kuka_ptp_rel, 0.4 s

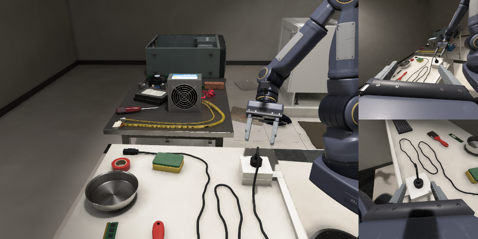R joints 20 -11 -46 136 47 52 46, 276 -345 120, 68 37 -63, 48 -88 0, 65. L joints 5 23 -1 101 66 83 34, 445 63 296, -2 -100 -7, -92 5 -38, 110. Torso joints 394. Camera 937 65 567, -57 -69 -45, -77 64 -2

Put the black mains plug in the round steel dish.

R: PTP_REL {A1 -2.47, A2 13.50, A3 -2.37, A4 2.23, A5 17.65, A6 -0.15, A7 -17.27}
R: GRIP(60.0)
